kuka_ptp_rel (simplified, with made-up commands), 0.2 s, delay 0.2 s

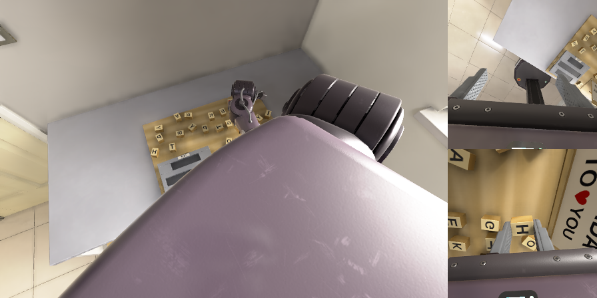R joints -10 -1 29 105 29 -97 48, 326 -432 77, -2 0 -100, -96 29 1, 33. L joints 144 14 -140 74 -81 57 130, 545 191 543, 0 0 -100, 0 -100 0, 110. Torso joints 869. Base. Head -50 64. Camera 94 -49 759, 28 -34 -90, -77 -64 0

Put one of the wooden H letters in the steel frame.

R: PTP_REL {A1 -1.49, A2 -0.11, A3 -3.39, A4 1.36, A5 -7.71, A6 0.34, A7 -10.36}
R: GRIP(20.2)
